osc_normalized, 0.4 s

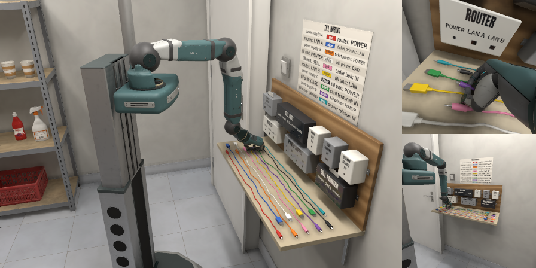R 475 336 877, -4 44 -90, 100 9 0, 0, tips 17 35 106, 19 57 107, 6 43 69. Base. Camera 463 -1188 1664, -15 90 -41, 99 15 -3

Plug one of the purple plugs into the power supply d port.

[-0.001, 0.008, 0.005, 0.127, 0.011, -0.114, 1.00, 0.000, 0.000, 0.000, 0.000, 0.000, 0.000, 0.000, 0.000, 0.000, 0.000, 0.000, 0.000]
